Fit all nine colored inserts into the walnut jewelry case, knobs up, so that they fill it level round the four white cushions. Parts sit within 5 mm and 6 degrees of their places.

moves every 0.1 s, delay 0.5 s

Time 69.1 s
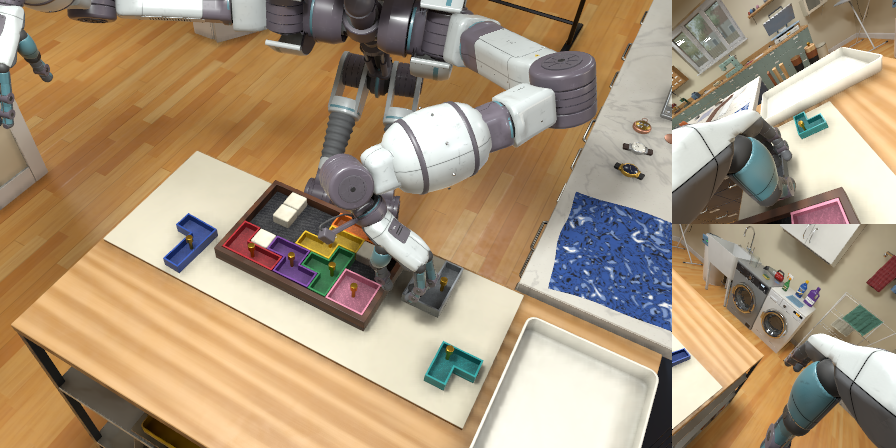C550 R351694492500600500474500403119t521486652i530630654m506630655e349708608 L534748422504600497404505529027t522466653i534418655m509418655e605679486

L522502473499465501500e463501495
L519502477499471500500e466504496
L515505482499477500500e470508496
L509508489499486500500e482509497
L505510495499493500500
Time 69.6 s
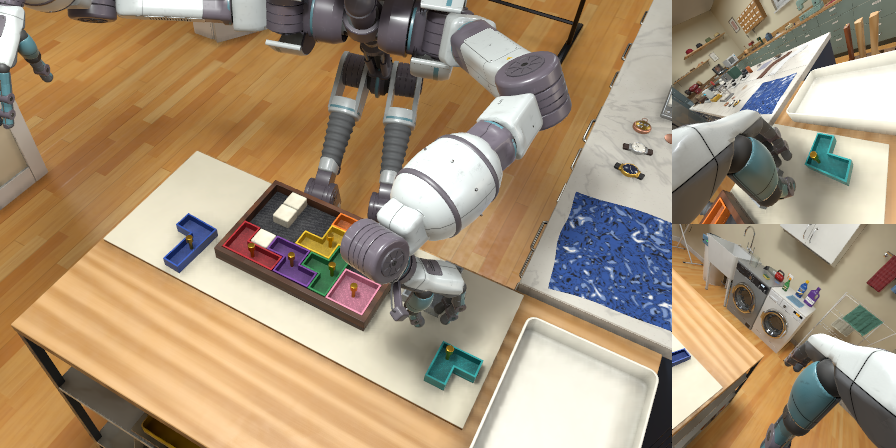C550 R351694492500600500474500403119t521486652i530630654m506630655e349708608 L548748406501600501409502458027t522466653i534418655m509418655e590678483

L502507498
hold
hold
hold
L500508500t500498501i500505500m500504500e504506498
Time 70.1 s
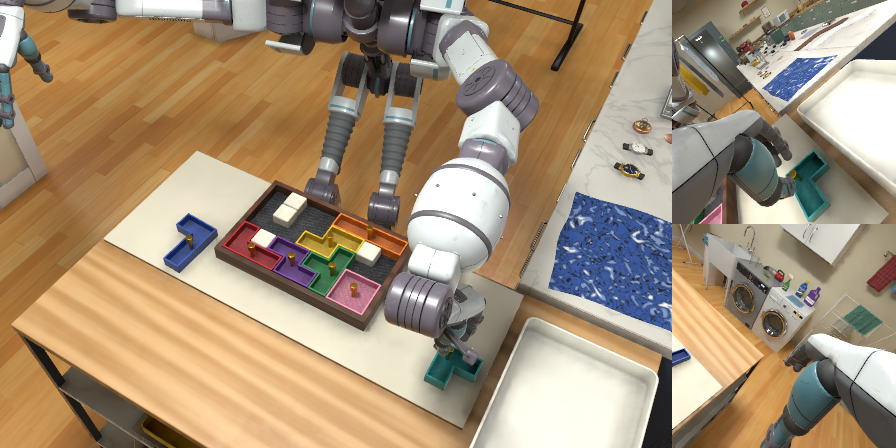C550 R351694492500600500474500403119t521486652i530630654m506630655e349708608 L555751397500600501435500424027t522466653i534418655m509418655e574681480

L500516500t500496501i500506500m500506500e508512497
L501518500t500496500i500507500m500506500
L500513500t500494500i500507500m500506500
Lt500494500i500507500m500506500
Li500507500m500506500
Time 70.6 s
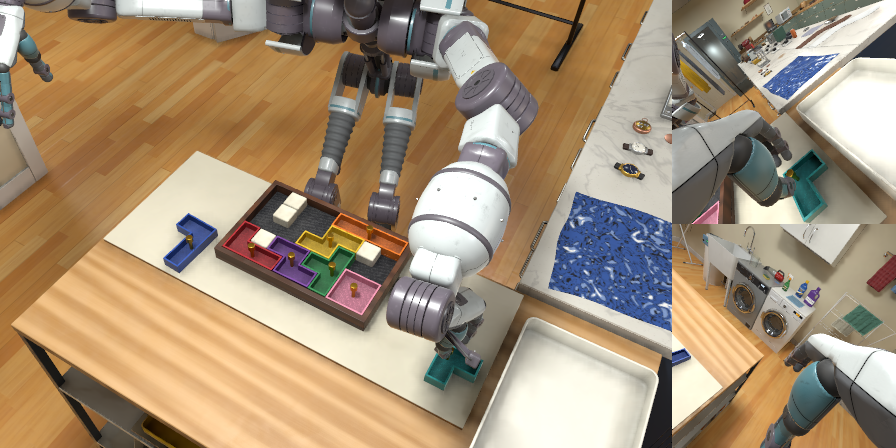C550 R351694492500600500474500403119t521486652i530630654m506630655e349708608 L555752397500600500436500423027t522466653i534418655m509419655e574683480

L500499500t500495500i500507500m500506500
Lt499499499m500506499
Lt500495499i499503499m500501499
Lt500491497i499503498m499502498
Lt501489497
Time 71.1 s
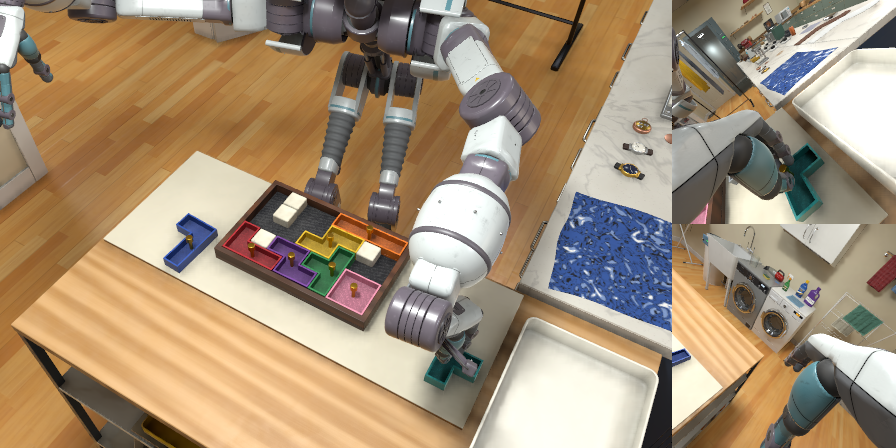C550 R351694492500600500474500403119t521486652i530630654m506630655e349708608 L556758397500600500436500423009t522458654i534429655m509428655e576687478

Lt501491497i499503498
Lt501493498m500503498
Li498504498
hold
hold
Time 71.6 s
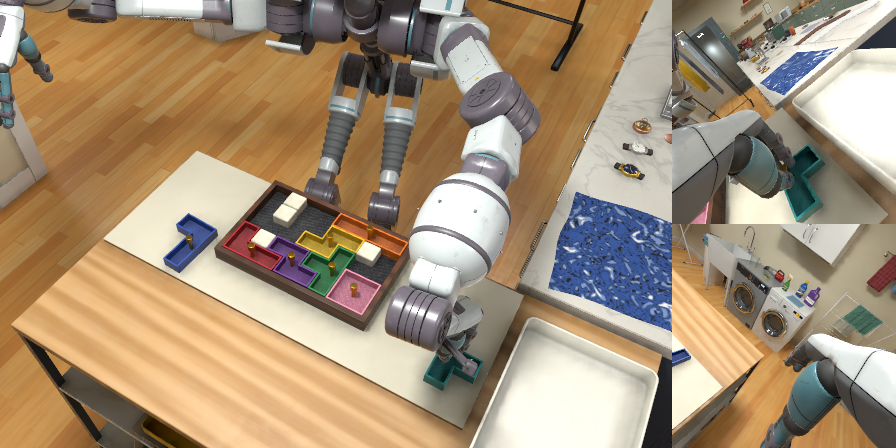C550 R351694492500600500474500403119t521486652i530630654m506630655e349708608 L556758397500600500436500423004t521456653i534433655m509431655e576687478

L500495500
L500488500
L500477500e491484504
L499469501500501500500e487476507
L495466507500511500500e501470510
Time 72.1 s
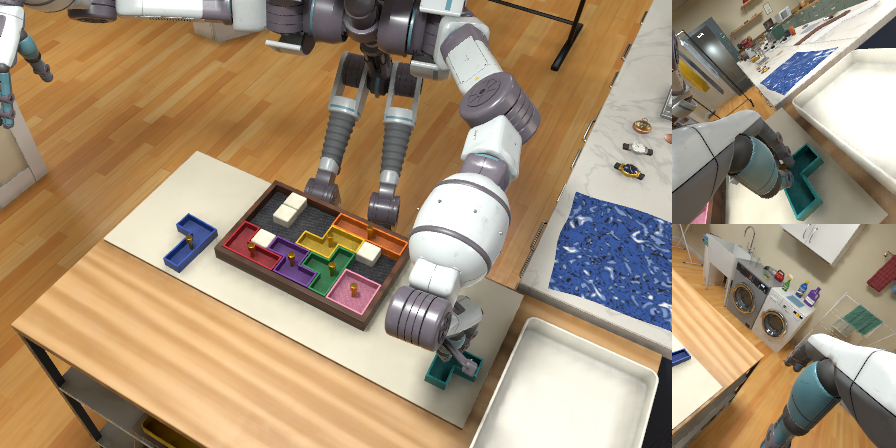C550 R351694492500600500474500403119t521486652i530630654m506630655e349708608 L556758397500600500436500423003t522455653i534432655m509431654e576687478

L492470512500523500500e521472511
L490482516500532499500e532476512
L488493518500535499500e534480512
L487499519500537500500e534481513
L487499519499537501500e538487512
